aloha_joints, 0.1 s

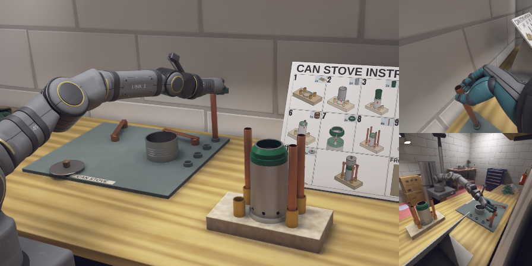R joints -7 72 -41 37 40 11 72, 821 -83 167, 81 36 -45, 41 -91 0, 13, tips 13 25 105, 18 50 106, 3 51 105. Torso joints 525. Base. Camera -420 -670 573, 83 43 -36, 44 -90 -5
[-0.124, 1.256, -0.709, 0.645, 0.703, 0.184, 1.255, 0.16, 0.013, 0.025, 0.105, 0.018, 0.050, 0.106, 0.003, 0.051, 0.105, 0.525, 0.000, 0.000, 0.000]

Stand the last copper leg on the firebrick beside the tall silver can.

[-0.124, 1.256, -0.709, 0.645, 0.703, 0.183, 1.254, 0.14, 0.013, 0.023, 0.105, 0.018, 0.049, 0.105, 0.003, 0.046, 0.105, 0.525, 0.000, 0.000, 0.000]
